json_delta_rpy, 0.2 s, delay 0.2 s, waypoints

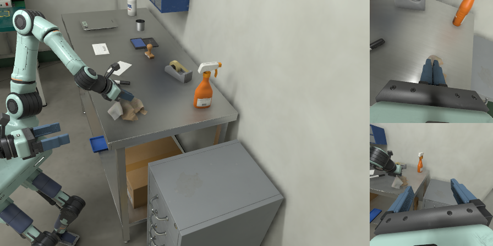R 286 -34 1063, 58 81 -7, 78 -53 32, 94. L 290 377 931, 43 63 -64, 83 -56 0, 6. Camera 818 -549 1714, -21 73 -65, 93 35 9

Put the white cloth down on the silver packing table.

{"right": {"position": {"x": 0.1, "y": -0.1, "z": 0.0}}, "left": {"position": {"x": -18.5, "y": 1.3, "z": -49.6}, "rotation": {"roll": 0.1, "pitch": 0.0, "yaw": -1.2}, "grip": 0.06}}
